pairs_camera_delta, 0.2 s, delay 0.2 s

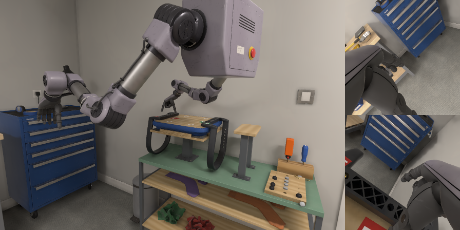R -29 -34 1484, -2 99 17, -87 -10 48, 72, tips 15 -12 123, 26 105 124, 5 43 74, -11 40 66, -27 38 60. L -538 40 866, -2 99 17, 71 13 -69, 96, tips 15 12 123, 26 -105 124, 5 -106 125, -16 -106 122, -40 -102 103. Base. Camera 1263, 2 -99 -17

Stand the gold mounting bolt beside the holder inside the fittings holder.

R: position x=+8 y=-6 z=-27 grip=-17 thumb thumb_x=+0 thumb_y=+13 thumb_z=+1 index index_x=-1 index_y=-12 index_z=+1 middle middle_x=+0 middle_y=+0 middle_z=+0 ring ring_x=+0 ring_y=+0 ring_z=+0 little little_x=+0 little_y=+0 little_z=+0 | L: position x=+0 y=+0 z=+0 | base forward=+0 left=+0 turn_left=+0.0
